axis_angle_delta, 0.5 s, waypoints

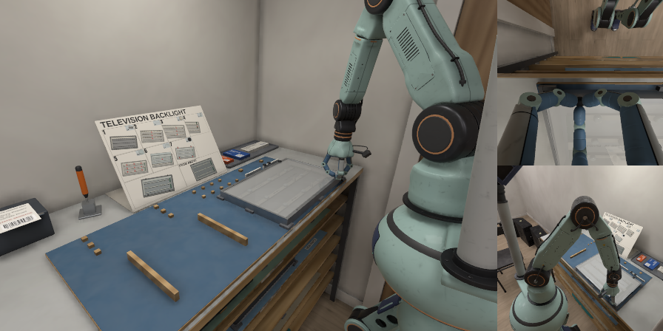R 281 -231 38, 0 0 -100, 50 86 0, 10, tips 0 -13 132, 11 6 133, -12 6 133. Base. Camera -8 674 440, 57 -73 -37, -78 -62 1

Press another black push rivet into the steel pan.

position: 0.0 0.0 0.1; gripper: 1.7; thumb: 0.0 -0.5 0.0; index: 0.4 0.2 0.0; middle: -0.4 0.2 0.0
base: 0.0 0.0 0.0
